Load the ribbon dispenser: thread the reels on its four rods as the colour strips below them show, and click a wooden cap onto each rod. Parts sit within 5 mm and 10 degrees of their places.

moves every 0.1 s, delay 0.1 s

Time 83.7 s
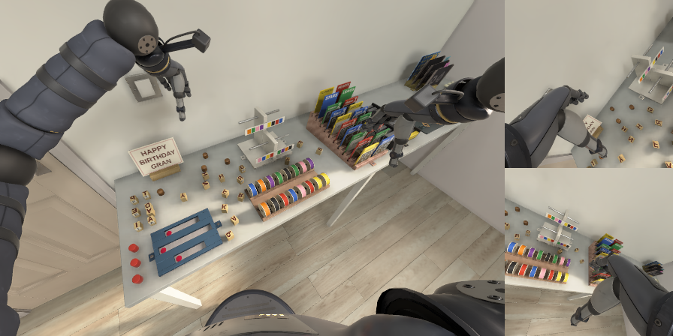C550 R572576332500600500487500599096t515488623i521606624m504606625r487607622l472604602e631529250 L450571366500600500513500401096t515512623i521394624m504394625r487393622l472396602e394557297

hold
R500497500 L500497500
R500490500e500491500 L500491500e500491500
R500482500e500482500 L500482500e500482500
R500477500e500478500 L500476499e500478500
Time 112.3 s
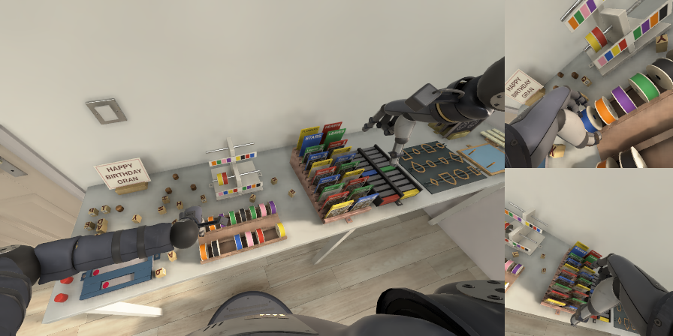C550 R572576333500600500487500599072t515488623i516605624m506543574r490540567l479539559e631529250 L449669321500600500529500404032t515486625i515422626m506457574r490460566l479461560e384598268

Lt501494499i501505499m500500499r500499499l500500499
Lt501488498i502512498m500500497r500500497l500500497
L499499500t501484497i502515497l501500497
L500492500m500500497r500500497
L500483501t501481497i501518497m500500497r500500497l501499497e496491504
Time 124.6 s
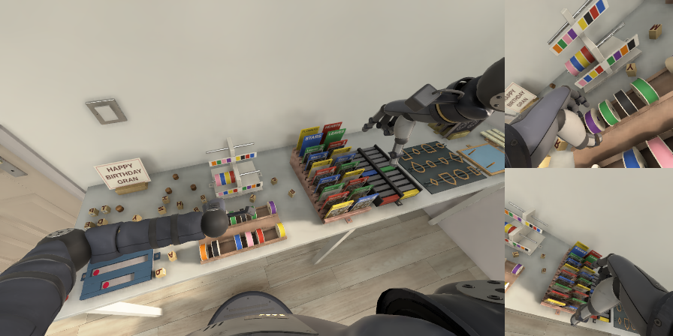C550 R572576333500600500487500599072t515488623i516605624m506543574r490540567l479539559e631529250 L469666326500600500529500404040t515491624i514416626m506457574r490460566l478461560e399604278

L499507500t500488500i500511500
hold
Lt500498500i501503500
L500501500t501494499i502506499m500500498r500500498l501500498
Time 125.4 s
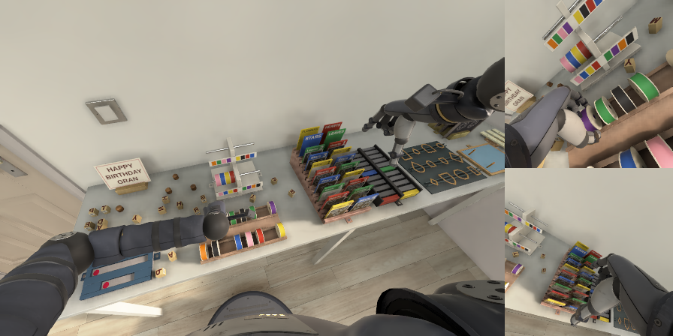C550 R572576333500600500487500599072t515488623i516605624m506543574r490540567l479539559e631529250 L469669326500600500529500404030t515485624i515423625m506457571r490460564l479461558e400606277

L499474502i502518497m500500497l500500498
L496464505m500500497r500500497l500500498
L490465516499501499500
L483473528498501499500m500500497r500500497l500499498e488478509
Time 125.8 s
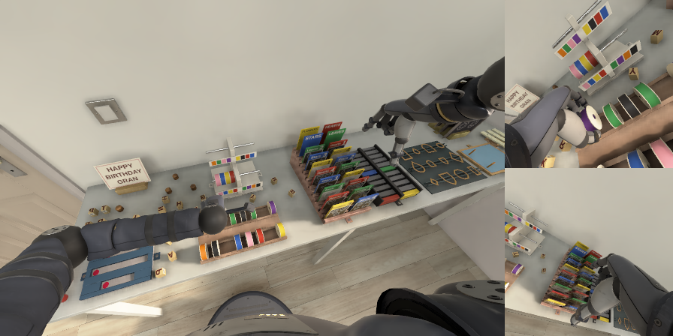C550 R571576333500600500487500599072t515488623i516605624m506543574r490540567l479539559e631529250 L468658327500600500529500404030t515484624i515423625m506457568r491460561l479461555e397602280

L478480536498500500500e489478509
L476485540498500499500e491481507
L476487541498500499500t501481497m500499498r499499498l500499498e494483506
L477487542498500499500e497485507
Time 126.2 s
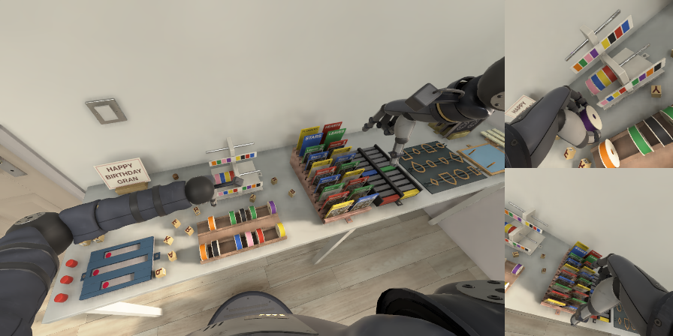C550 R571576332500600500487500599072t515488623i516605624m506543574r490540567l479539559e631529250 L459648342501600497528497404030t515485624i515423625m506457565r491460558l479460553e393592283

L478487542e501486510
L480487543498500500500m500499499r500498499l500499499
L483487544498500500500
L485487545498500499500
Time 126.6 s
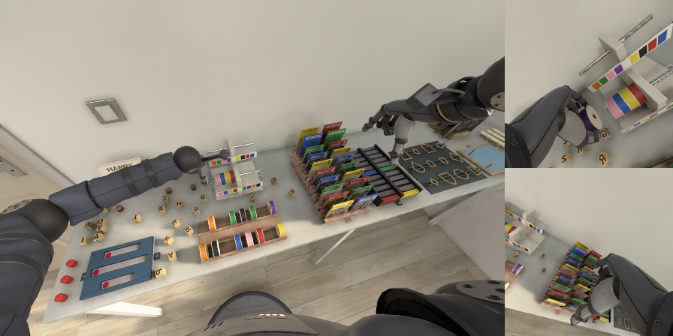C550 R571576333500600500487500599072t515488623i516605624m506543574r490540567l479539559e631529250 L449643361502600493528493404030t515484624i515423625m506455563r490459556l478459551e393586288

L489488543
L494489540499499500500
L499492529499499500500e520490516
L501495518
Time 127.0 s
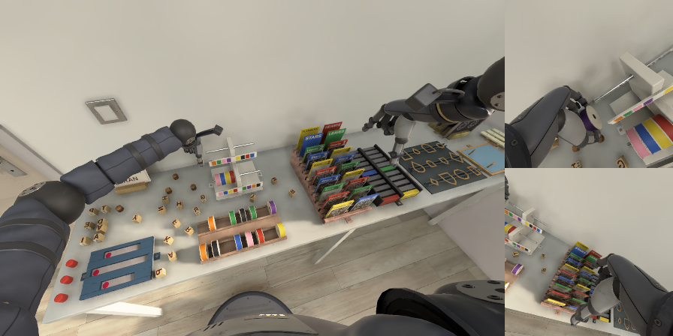C550 R572576333500600500487500599072t515488623i516605624m506543574r490540567l479539559e631529250 L444638380503599490528490405030t515484624i515423625m506455563r490457556l478458551e401582295

L501498508
hold
hold
hold
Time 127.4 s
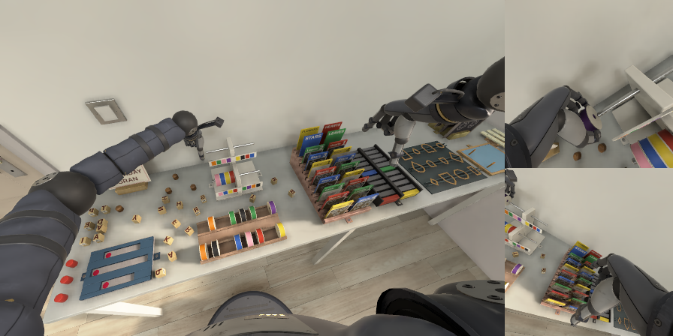C550 R572576333500600500487500599072t515488623i516605624m506543574r490540567l479539559e631529250 L445636385503599490528489405030t515484624i515423625m506455563r490457556l478458551e405580298

L500500500
hold
L502500501
L505500501
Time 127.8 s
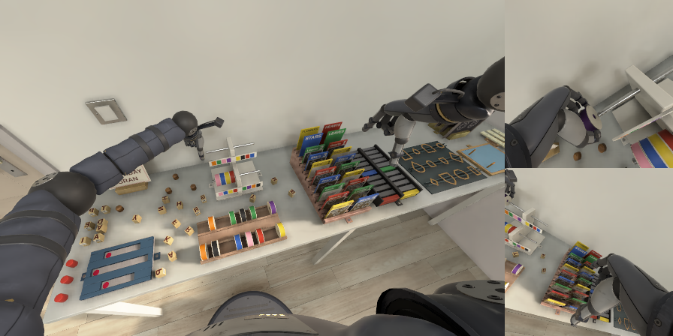C550 R572576333500600500487500599072t515488623i516605624m506543574r490540567l479539559e631529250 L445637384503599490528490405030t515484624i515423625m506455563r490457556l478458551e405580298

L508500502
L511500503
L514500504
L518499505
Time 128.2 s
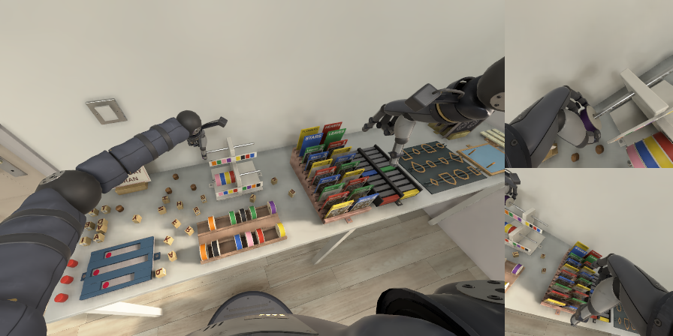C550 R572576333500600500487500599072t515488623i516605624m506543574r490540567l479539559e631529250 L448637385503599490528490405031t515484624i515423625m506455563r490457556l478458551e408580300

L518499506t501491499i501509499
L516500505t500501500i500501500
L511499503t500501500i500498500
Lt500502500i500497500
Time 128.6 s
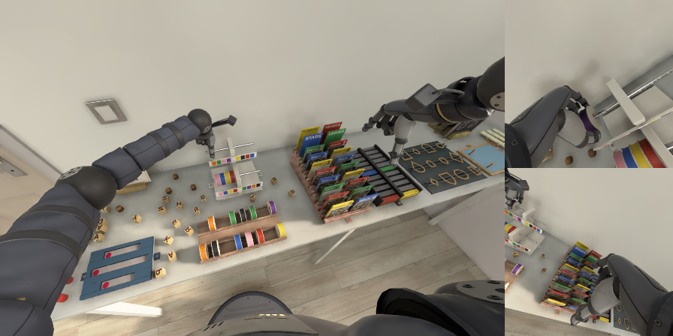C550 R571576333500600500487500599072t515488623i516605624m506543574r490540567l479539559e631529250 L455637388503599490528490405032t515485624i515423625m506455563r490457556l478458551e414580302

L500496501t500503500i500496500
L499489501t500504500i500496500m500501503r500501502l500501501
L501480500t500504500i500496500m500501505r500503503l500500503
L504473498m500500506r500502506l501502505e496486503
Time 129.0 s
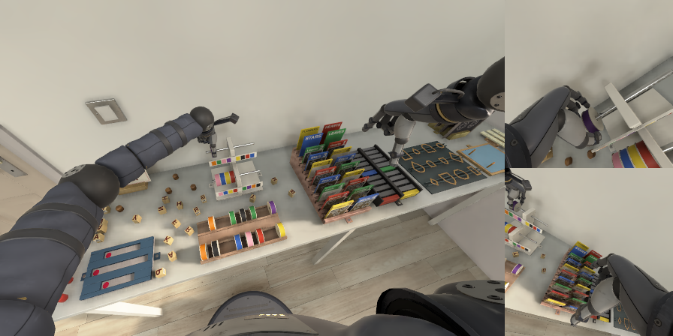C550 R572576333500600500487500599072t515488623i516605624m506543574r490540567l479539559e631529250 L457634388503599490528490405037t515489624i515419625m506455563r490458556l478458551e415579303

L512477491m500500506l501503504
L523488479501500500500m500500506r500500503l501502504
L529501468m500501505r500500502l500501504
L529509461501500501500t500499500r500500502
